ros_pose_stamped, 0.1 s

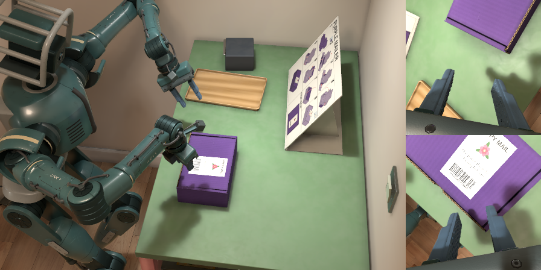R 456 -72 149, 11 27 -96, 81 -58 -7, 33. L 432 181 172, 50 -13 -86, -86 -22 -46, 50. Base. Camera 713 -1127 1391, -13 68 -72, 99 15 -3
right_pose: {position: {x: 0.4560, y: -0.0716, z: 0.1487}, orientation: {x: -0.881, y: -0.449, z: -0.111, w: 0.098}}
right_gripper: {position: 0.0334}
left_pose: {position: {x: 0.4318, y: 0.1812, z: 0.1718}, orientation: {x: -0.743, y: 0.613, z: -0.243, w: 0.111}}
left_gripper: {position: 0.0497}
base: {forward: 0.0000, left: 0.0000, turn_left: 0.000}

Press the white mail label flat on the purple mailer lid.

right_pose: {position: {x: 0.4451, y: -0.1067, z: 0.1624}, orientation: {x: -0.892, y: -0.432, z: -0.107, w: 0.080}}
right_gripper: {position: 0.0421}
left_pose: {position: {x: 0.4316, y: 0.1814, z: 0.1715}, orientation: {x: -0.743, y: 0.613, z: -0.242, w: 0.111}}
base: {forward: -0.0001, left: 0.0000, turn_left: 0.000}
